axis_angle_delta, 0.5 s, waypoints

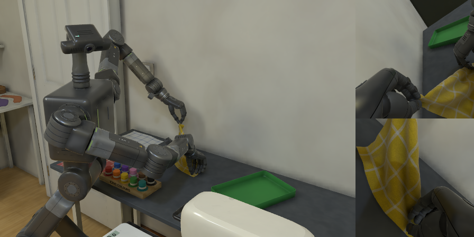R 399 264 16, 0 0 -100, 45 89 0, 5, tips 15 37 125, 21 57 126, 4 57 126, -12 57 122, -28 60 109. L 304 472 187, 19 -4 -98, -96 19 -20, 0, tips 16 -46 123, 21 -59 124, 7 -50 126, -13 -52 122, -28 -53 109. Base. Camera 512 -1208 831, -12 93 -35, 99 13 0

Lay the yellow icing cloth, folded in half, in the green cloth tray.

right position: -0.3 -0.6 -0.2; rotation: -0.26 0.06 -0.96 0.8; gripper: 0.6; thumb: 0.0 -0.2 0.0; middle: -0.1 0.1 -0.1; ring: 0.0 0.0 0.0; little: 0.0 0.0 0.0
left position: 0.8 0.3 -1.0; rotation: 0.87 -0.45 0.19 2.9; thumb: 0.4 -3.0 -1.8; index: -0.1 1.2 -0.5; middle: -0.2 1.1 -0.6; ring: 0.0 0.0 0.0; little: 0.0 0.0 0.0
base: 0.0 0.0 0.0
